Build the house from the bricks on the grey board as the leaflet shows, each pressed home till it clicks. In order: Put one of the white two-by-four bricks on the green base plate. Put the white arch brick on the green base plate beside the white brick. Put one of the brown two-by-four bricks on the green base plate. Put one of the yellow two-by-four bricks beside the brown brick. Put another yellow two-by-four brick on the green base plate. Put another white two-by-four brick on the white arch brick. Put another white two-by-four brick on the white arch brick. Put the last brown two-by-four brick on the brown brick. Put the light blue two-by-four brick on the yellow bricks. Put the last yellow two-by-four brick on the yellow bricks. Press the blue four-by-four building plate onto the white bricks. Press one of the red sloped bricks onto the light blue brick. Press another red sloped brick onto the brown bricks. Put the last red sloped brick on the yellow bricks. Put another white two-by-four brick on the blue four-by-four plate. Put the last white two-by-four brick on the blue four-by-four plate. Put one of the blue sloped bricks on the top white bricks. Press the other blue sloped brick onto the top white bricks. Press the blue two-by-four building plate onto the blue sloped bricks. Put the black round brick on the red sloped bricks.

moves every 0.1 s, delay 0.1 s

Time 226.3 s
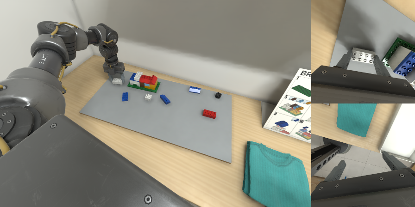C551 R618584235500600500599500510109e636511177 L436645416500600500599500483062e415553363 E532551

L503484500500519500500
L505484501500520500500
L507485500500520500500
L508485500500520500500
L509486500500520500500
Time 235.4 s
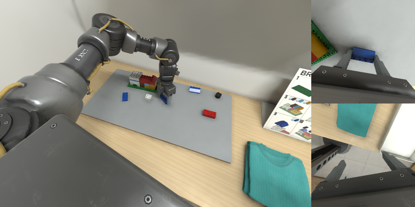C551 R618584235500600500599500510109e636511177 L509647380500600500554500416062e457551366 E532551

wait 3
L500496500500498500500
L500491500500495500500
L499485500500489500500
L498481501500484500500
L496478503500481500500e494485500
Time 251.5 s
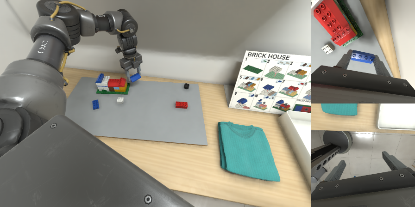C551 R618584235500600500599500510109e636511177 L460628407502600500569499573062e418541363 E532551

L447488496499480500500e461490485
L447488496499480500500e463492484
L451490496499480500500
L455491497499479500500
L463494497499479500500
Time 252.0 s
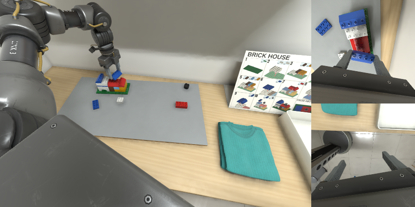C551 R618584235500600500599500510109e636511177 L434623405503600499539500592062e400538355 E532551

L471497498499480500500
L481502499499482500500
L489505499500484500500
L496506499500490500500
L499504500500495500500
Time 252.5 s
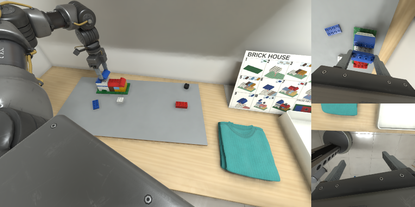C551 R618584235500600500599500510109e636511177 L423623404504600499509500600062e394540352 E532551

hold
hold
hold
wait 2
L497500500501499504500
L495500500502498508500
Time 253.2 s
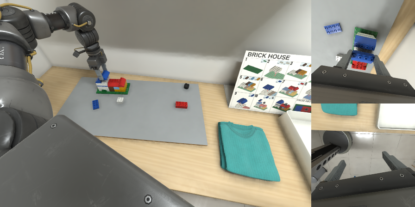C551 R618584235500600500599500510109e636510177 L422623404502600500506500600062e394541352 E532551

L497504500502499507500
L498509499
L498512499
L498511500
L499508501
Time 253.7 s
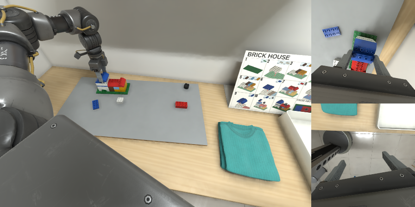C551 R618584235500600500599500510109e636510177 L421627404496600501505499600062e395542353 E532551

L499510501
L499517501
L499523501
L499524500
L499522500
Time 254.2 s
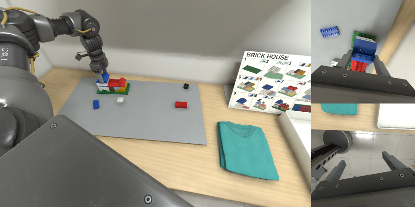C551 R618585236500600501599500510109e636511180 L421628407494600506504494600063e394543355 E532551

L499517500
L498512500
L498511500
hold
L499511499
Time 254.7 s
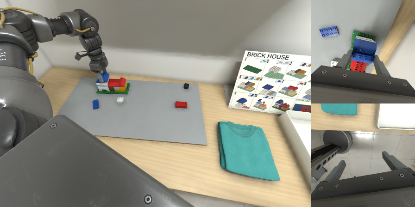C551 R618584236500600500599500510109e636511178 L421627405495600505504495600062e394542354 E532551

hold
hold
L499505500
L499501500e506494503
L499500500494500499500e511494506
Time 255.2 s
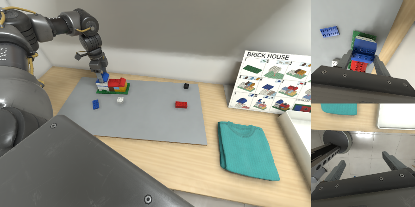C551 R618584235500600500599500510109e636511178 L421627405496600503505497600062e394542353 E532551

L499501500493500499500
L499504499494500499500
L498507500
hold
hold
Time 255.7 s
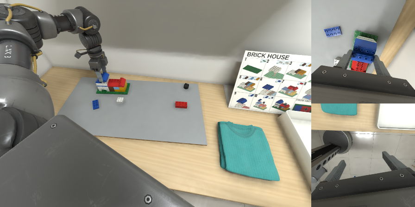C551 R618584236500600500599500510109e636511178 L421627405497600498505503600062e397541355 E532551

hold
L498509501
L498516500
L498522500
L497523500
L497522500
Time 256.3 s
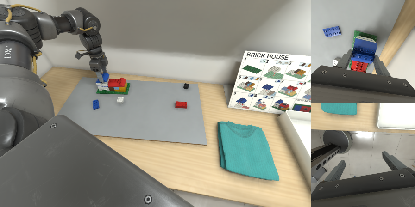C551 R618584236500600501599500510109e636511179 L421627406496600501504499600062e396542356 E532551

L497517500
L497512500
L497511500
L497511500
hold
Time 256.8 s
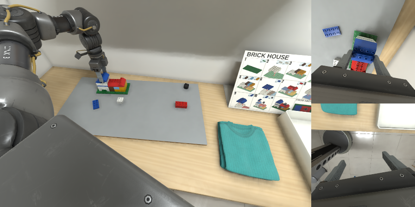C551 R618584236500600500599500510109e636511178 L421627405496600499504501600062e396541355 E532551

hold
hold
L498499500
L498488500
L498486501e503488500
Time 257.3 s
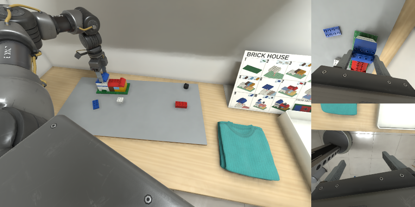C551 R618584235500600500599500510109e636510177 L420626404497600497505503600062e397540355 E532551

Le502491500
hold
hold
hold
hold
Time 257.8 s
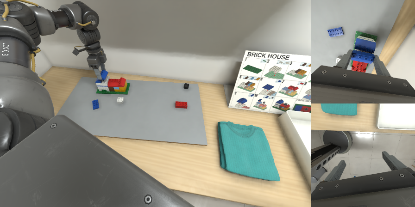C551 R618584236500600500599500510109e636510178 L420623404497600496505504600062e398538355 E532551

hold
L501504499503500501500
L502508500505500501500
L501511500
L499511501
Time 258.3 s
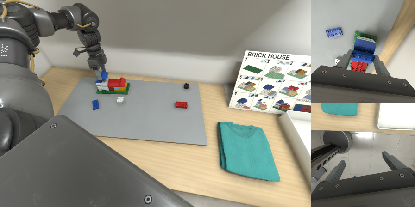C551 R618584235500600500599500510109e636510177 L421625405496600500505500600062e396539354 E532551

L498509500
L499507500
L499514500
L499521500
L499523500
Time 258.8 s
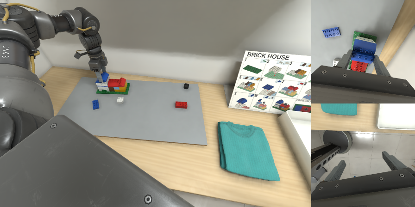C551 R618584236500600500599500510109e636511178 L420627405495600500505500600062e397541355 E532551

L499522500
L499504504499500500500
hold
hold
hold
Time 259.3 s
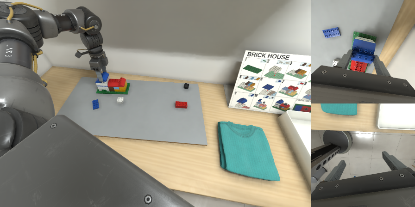C551 R618584235500600500599500510109e636510177 L421627405494600498504503600062e399540355 E532551

L499504501
hold
L499503501
L499502501
L499501501
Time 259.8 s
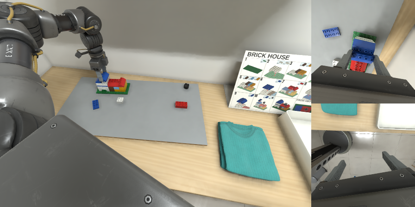C551 R618584235500600500599500510109e636510177 L421627405494600499505502600062e398540355 E532551

L499500501
L499493501
L499487501
L500489500
hold
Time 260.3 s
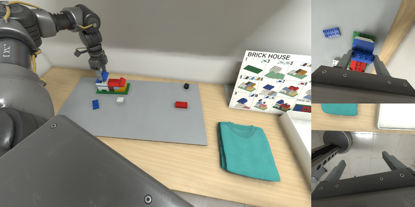C551 R618584235500600500599500510109e636510177 L420624405494600499505501600062e398539354 E532551

L500499499
hold
hold
L501504498
L502508496
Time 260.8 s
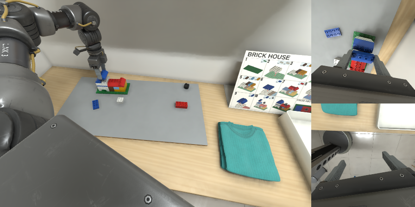C551 R618584235500600500599500510109e636510177 L420623405494600499505501600062e397539354 E532551

L500510496
L499510498
L499508500
L500508500
L500514500
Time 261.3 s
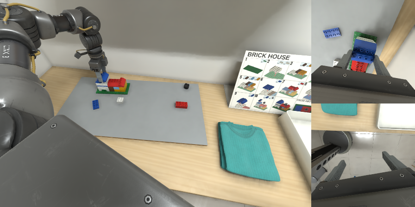C551 R618584236500600500599500510109e636510178 L421627405494600500505500600062e397541354 E532551

L500521500
L499522500
L499521500
L499515500
L499510500494501498500
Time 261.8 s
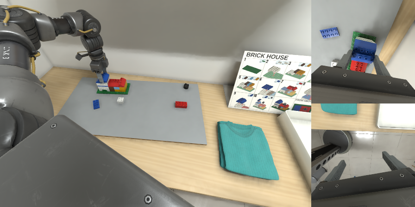C551 R618584236500600501599500510109e636511179 L420628406493600505504495600062e395542356 E532551

L499509499
hold
hold
L500505500
L500500500
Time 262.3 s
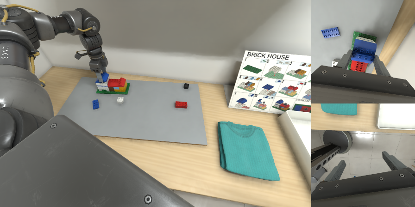C551 R618584236500600500599500510109e636511178 L420627405494600502504498600062e396541355 E532551

L501500500496501498500
L501501500496500497500
L501504500
L500507500
hold
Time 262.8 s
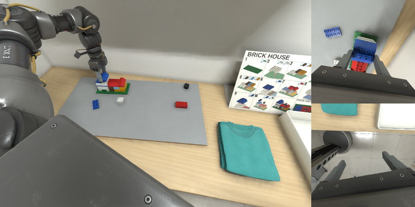C551 R618584236500600500599500510109e636510178 L421627405496600498504502600062e397541355 E532551

hold
hold
L500508500
L499515500
L499522500e504506503
L499523500e504505503
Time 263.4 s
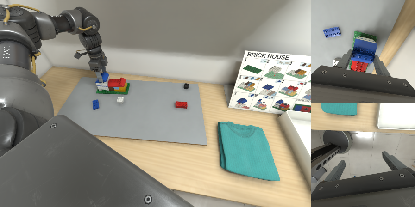C551 R618584236500600500599500510109e636511179 L420627406496600501504500600062e396541355 E532551

L499522500495501498500
L499516500
L499511500
L499510500
hold
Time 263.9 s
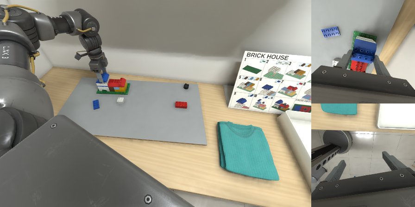C551 R618585236500600500599500510109e636511178 L420627405496600501504499600062e396541355 E532551

hold
L499505500
L500500500
L503499500499500498500
L505499500502499497500
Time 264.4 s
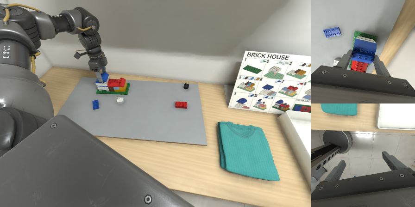C551 R618584235500600500599500510109e636511177 L420627404497600498505502600062e396540354 E532551

L504502498
L501503498501500498500
L500505499
L500505500
hold
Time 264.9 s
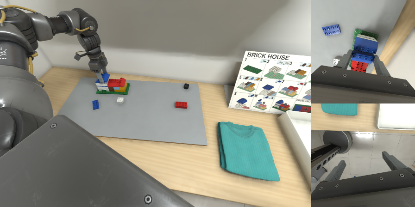C551 R618584235500600500599500510109e636511177 L422628404500600500504500600062e394542353 E532551

L501500501
hold
hold
hold
L500501500500500500514
hold
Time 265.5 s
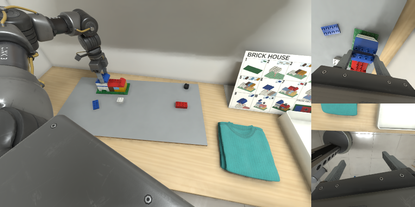C551 R618584235500600500599500510109e636511177 L422628404500600500504500600062e395542353 E532551

hold
hold
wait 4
L501500500
L504500499
L505500499
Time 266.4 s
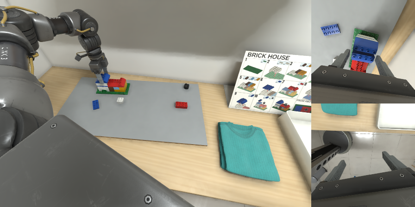C551 R618584235500600500599500510109e636511177 L422629404500600500504500600076e395542353 E532551

hold
hold
hold
L500501501500500500460
L501501501500499500460
L501501500500499500460
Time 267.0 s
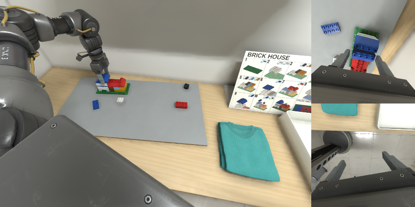C551 R618584235500600500599500510109e636511177 L423629404500600500504500600073e396542353 E532551

L501500500500500500460
L500500500500500500490
L500500500500500500490
L500499500500500500490
L500498500
L500498500
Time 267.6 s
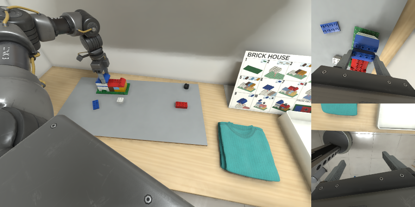C551 R618584235500600500599500510109e636511177 L424629404500600500504500600062e396542354 E532551

hold
hold
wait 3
L497501500
L495502500500501500500
L495500500
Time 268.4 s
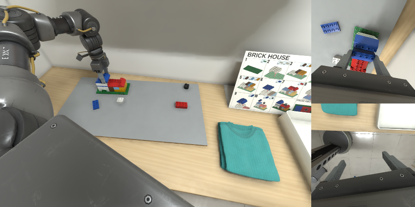C551 R618584235500600500599500510109e636511177 L423629404500600500504500600062e395542353 E532551

L496498500
L498499500
L500503500
L500510500
L500515500
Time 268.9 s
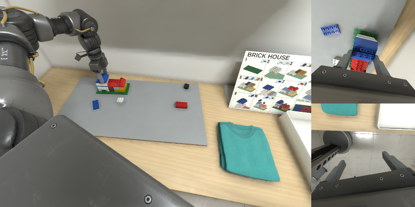C551 R618584235500600500599500510109e636511177 L422629404500600500504500600062e395542353 E532551

L500515499
hold
L500507499
L500502499
L500501499
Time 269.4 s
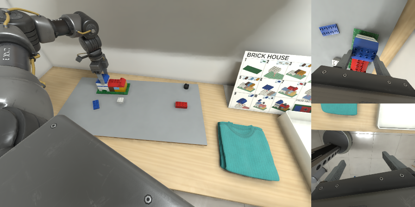C551 R618585236500600500599500510109e636511178 L422630405500600501504499600062e394543354 E532551

hold
hold
hold
hold
L500501500500500500512
hold
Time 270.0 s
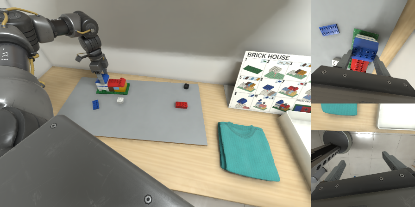C551 R618584235500600500599500510109e636511177 L422630404500600501504499600062e394543353 E532551

hold
hold
hold
hold
L500494499
L500486500500499500500
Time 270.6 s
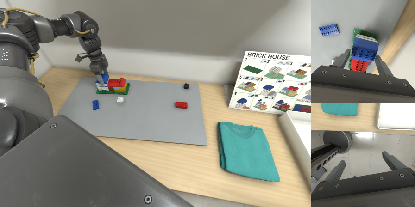C551 R618584235500600500599500510109e636511177 L422630404500600501504499600074e394543353 E532551

L501478494500495500500
L502474481499490501500e487488490
L503476467500487501505e480490485
L504483456500486500500e474494480
L504491453500486500500e475497480
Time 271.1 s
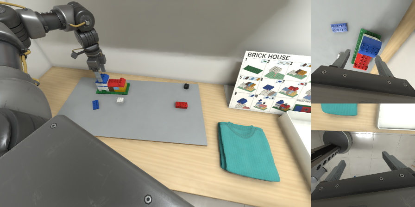C551 R618584235500600500599500510109e636511177 L423620395499600501491499600075e386538347 E532551

L504497456499488500500e478499482
L504502467499491500500e486501488
L503507480499495500500e493502494
L501508491
L500506496
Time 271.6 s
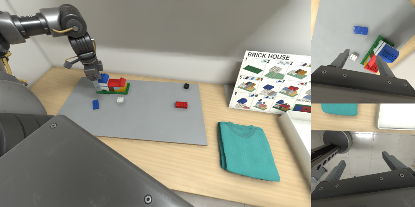C551 R618584235500600500599500510109e636510177 L425619379499600501475499597079e380539342 E532551

L500502499
hold
hold
B500500505
B500500518
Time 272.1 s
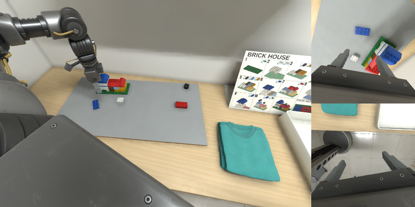C551 R618584235500600500599500510109e636511177 L425620379499600500475500597079e380539342 E532551

B500500532
L498501500 B500500535
B500500523
R500500500
hold
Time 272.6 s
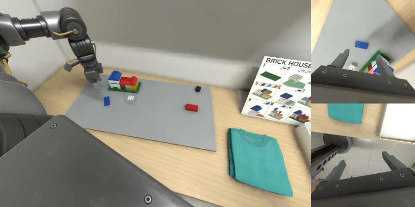C551 R618584235500600500599500510109e637510177 L425621378500600500475500597079e380539341 E532551

L503498499
hold
hold
hold
hold
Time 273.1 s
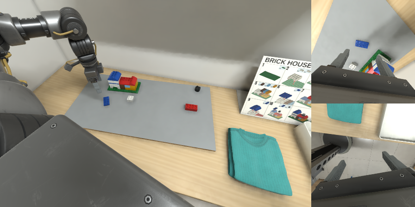C551 R618584235500600500599500510109e636511177 L425620379499600500475500597079e380539341 E532551

hold
L501507499
L501516499
L500526498
L500532498
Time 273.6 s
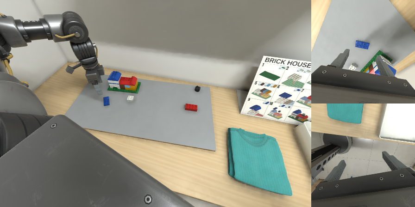C551 R618584235500600500599500510109e636511177 L425626378499600500475500597079e380540342 E532551

L501534497
L501531498500500499500
L501524498e501511502
L500517499e500511501
L500510499e499508500
